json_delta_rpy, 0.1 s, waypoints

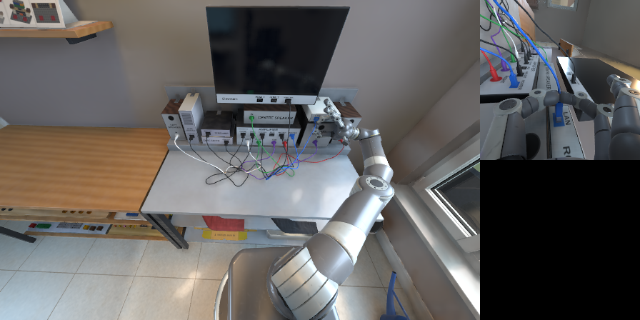R 686 -260 242, 23 96 18, -6 -17 98, 0, tips 0 -13 159, 30 95 176, 0 8 160, -30 105 172. Base. Camera 19 153 713, 68 -3 -74, -4 -100 0

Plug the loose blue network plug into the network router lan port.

{"arm": {"position": {"x": 1.8, "y": -4.1, "z": 0.0}, "rotation": {"roll": -0.4, "pitch": 0.1, "yaw": -0.5}, "thumb": {"thumb_x": 0.0, "thumb_y": 12.5, "thumb_z": -8.0}, "index": {"index_x": 0.0, "index_y": -0.3, "index_z": 0.1}, "middle": {"middle_x": 0.0, "middle_y": -18.0, "middle_z": -11.0}, "ring": {"ring_x": 0.0, "ring_y": 3.3, "ring_z": -2.3}}, "base": {"forward": 0.1, "left": 0.0, "turn_left": 0.0}}
